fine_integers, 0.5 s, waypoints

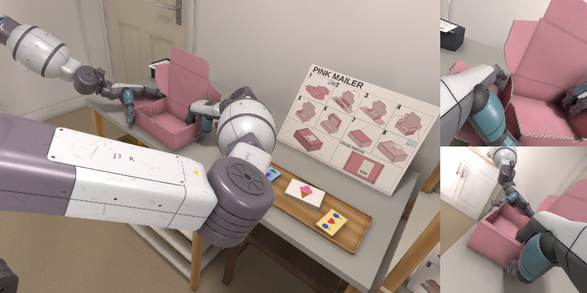R 778 -76 41, 0 29 -96, 1 96 29, 5, tips 22 43 151, 31 69 154, 6 69 153. L 752 136 34, 9 -82 -57, -99 -11 0, 119, tips 21 38 134, 30 -157 133, 6 -158 134. Base. Camera 135 -665 641, 64 47 -60, 64 -76 9
77807,-7609,4070,-186,-31026,-4631,518,2199,4337,15136,3089,6897,15390,565,6892,15331,75202,13623,3365,17494,-15574,9101,11900,2101,3839,13382,2980,-15741,13259,616,-15774,13428,0,0,0

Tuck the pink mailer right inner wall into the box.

77803,-7553,4061,-147,-31017,-4606,94,2436,6651,14250,2923,5240,14674,608,6268,14966,74931,15474,4717,17454,-15638,9011,11900,2162,4200,13093,2983,-15736,13267,624,-15686,13438,-7,-14,-8
